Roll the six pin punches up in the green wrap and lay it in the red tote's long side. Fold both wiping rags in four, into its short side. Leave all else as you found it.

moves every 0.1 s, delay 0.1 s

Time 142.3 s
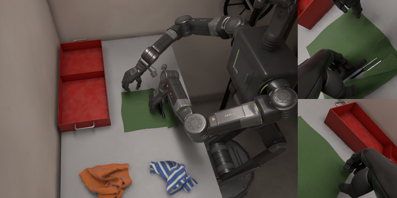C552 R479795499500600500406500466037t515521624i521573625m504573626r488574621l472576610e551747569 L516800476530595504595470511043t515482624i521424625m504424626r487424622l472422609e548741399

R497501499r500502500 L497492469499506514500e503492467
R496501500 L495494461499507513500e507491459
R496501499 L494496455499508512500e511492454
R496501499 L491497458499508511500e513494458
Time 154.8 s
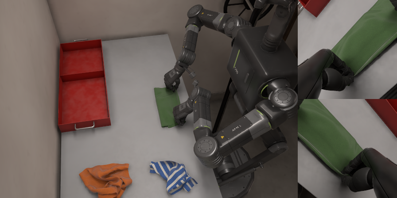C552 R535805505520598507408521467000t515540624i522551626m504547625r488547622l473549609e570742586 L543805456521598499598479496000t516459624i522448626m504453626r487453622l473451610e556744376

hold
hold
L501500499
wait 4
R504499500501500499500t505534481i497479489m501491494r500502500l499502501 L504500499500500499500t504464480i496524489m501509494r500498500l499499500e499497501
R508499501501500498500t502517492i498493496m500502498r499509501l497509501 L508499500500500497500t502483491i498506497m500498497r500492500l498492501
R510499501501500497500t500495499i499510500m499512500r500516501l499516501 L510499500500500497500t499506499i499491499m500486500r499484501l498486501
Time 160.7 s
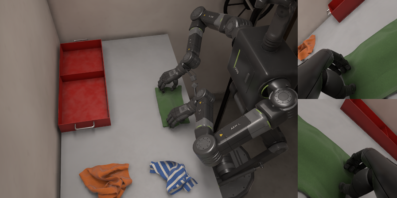C552 R527805504492600498403492478034t514523624i521572625m504572625r487572621l472574609e575746586 L535805453493600499599507515034t514477624i521429626m504428625r488428622l473426609e556746379

R500503500500501501500 Lt501501501
R500503500500501503500t501499500 L500504499499500502500
hold
Li500500499
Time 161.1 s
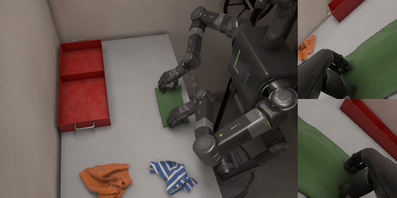C552 R527805504490599498403490479034t514522624i521572625m504572625r487572621l472574609e575746586 L535805453492600499599508515034t514477625i521429626m504428625r488428622l473426609e555746379

L500505498
Rt502498501 Lt502502500
Li500499500
Rt501501501i500497500m500498500r500497500l501496500 Lt501497500i500502500m500503500r500503500l500503500
Rt500504500i500495500m500496500r500495500l501494500 L499505498t501496500i500504500m500505500r500505500l500505500
R498504499i500495500m500496500 L498505498r500505500l500505500
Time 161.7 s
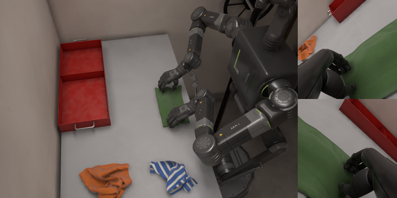C552 R527805504490599498403489479033t515523624i521570626m504571625r487571621l472572609e575746586 L535805453492600499599508515032t514477624i521430625m504430625r488429622l472428609e555746379

R497504499t500505500i500494500m500496500r500495500l500495500 Lt501495500i500504500m500505500r500505500l500505500
R496504499i500494500m500496500r500495500l500495500 L496505497i500504500m500505500r500505500l500505500
R496503499t501504500i500494499m500496500r500495500 Li500504500m500505500r500505500l500505500
R496503499t501504500i500493499m500496500r500495500l500495500 L496504497t501495500i500504500m500505500r500505500l500505500e499498500
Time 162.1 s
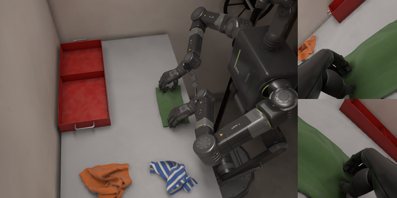C552 R527805504490599498403489479023t514527624i521564626m504565625r487564621l473565609e575746586 L535805453492600499599508515024t514475624i521435625m504436625r488436622l472434609e555746379

Rt501504500i500494500m500496500r500495500l500496500 L496504497t501494500i500504500m500505500r500505500l500505500
R497503499t501504500m500496500r500495500l500496500 Li500504500m500505500r500505500l500505500
R497503499t500504500i500495500m500496500r500495500l500495500 L497504498t501494500i500504500m500505500r500505500l500505500
R497503499t500504500i500493499m500496500r500495500 L497504498t501494500i500504500m500505500r500505500l500505500
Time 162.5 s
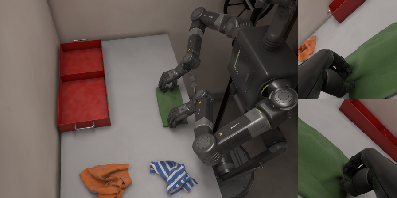C552 R526805504490599498403489479014t515531624i521559626m504561625r487558622l473560609e575746586 L534805453492600499599508515015t514471625i521440625m504442625r488442622l472440609e555745379

R497503499t500504500i500493499m500495500r500495500l500495500 L497504497t501494500i500505500m500505500r500505500l500505500
R497503499t500504500i500493499m500495500r500495500l500495500 L497504497t501494500i500505500m500505500r500505500l500505500
R497503499t500504500i500494499m500495500r500495500l500495500 L497504498t501493500i500505500m500506500r500506500l501505500
Rt500504500i500494499m500495500r500495500l500495500 L498504498t500493500i500505500m500506500r500506500l501505500
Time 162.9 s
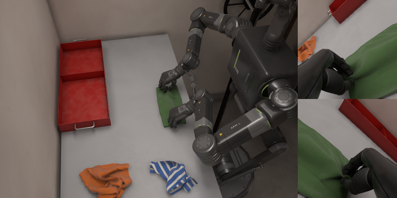C552 R525805504489599497403489479004t515534624i521553626m504555625r487552622l472554609e574747586 L533805452492600499599509515005t515466625i521445625m504447626r488448622l472447609e555745379

Rt500505500i500494499m500495500r500496500l500496500 Lt500492499i500505499m500506499
R499503500t500502500m500495500 Lt500496499i500506499m500501499
Rt500501500m500495500 Lt500493498i500503499m500502498
Rt501511497i499494498m500498499 Lt502478492i499509496m500506497
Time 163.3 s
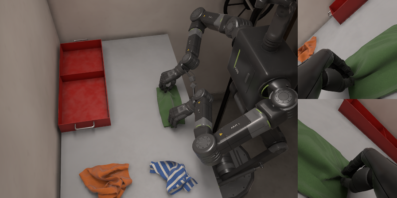C552 R524805504489599497403489479001t515534625i522549625m504551626r487548622l472549609e574747586 L533805452491600499599509515001t515465626i521448626m504450626r488453622l473451609e555745379

Rt503528489i498486494m501494496 Lt504464484i498517492m501511495
Rt505541479i497479489m501491494 Lt506454474i498521488m501513493
Rt506543476i498476487m501489494 Li498521488m502512493
L499504498t506454474i497523488m501513493
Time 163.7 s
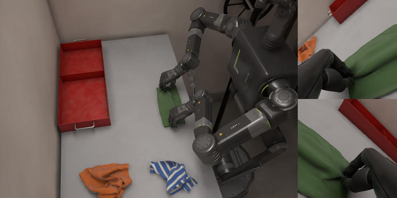C552 R524805504489599497403489479000t514537625i520550625m505550625r487547622l472549609e574747586 L533805452491600499599509515000t515462625i521449626m505451626r488453622l473451609e555745379

L499504498
hold
hold
hold
R500500499 L500501498
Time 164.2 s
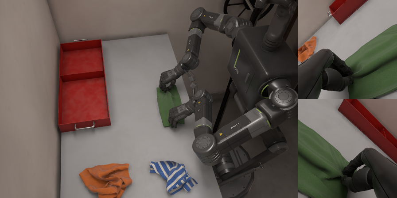C552 R524805504489599498403489479000t515537624i521550626m507550625r487547622l472549609e574747586 L533805453491600499599509515000t515461625i521447626m502452625r488453622l473451609e555745379

R500498499 L500499498
R499496499500499498500e496494501 L499496499500500499500
R499494499 L499494499
R499492499501500499500 L499493499501500499500
